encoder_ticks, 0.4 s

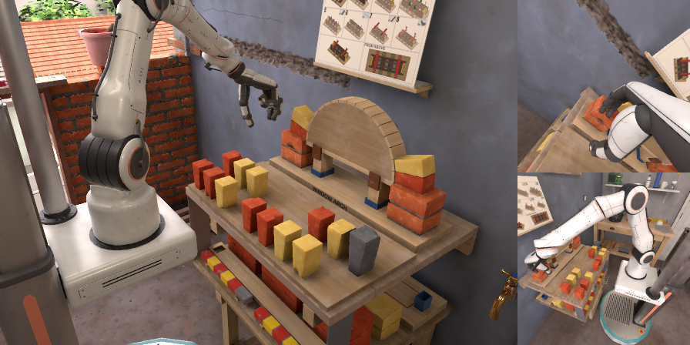R joints -35 23 99 -62 44 56, 656 291 204, 6 -16 -98, 100 0 6, 69, tips 22 21 177, 33 111 179, 9 112 178, -14 57 93, -30 56 84. Torso joints 538. Base. Camera -155 -823 709, 52 72 -46, 81 -58 -1
1655,2305,3177,1341,2551,2685,69,22,21,177,33,111,179,9,112,178,-14,57,93,-30,56,84,538,0,0,2048

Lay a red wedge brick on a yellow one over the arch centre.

1631,2195,3383,1332,2444,2848,69,22,21,177,33,111,178,9,112,178,-14,58,93,-30,56,84,538,0,0,2048
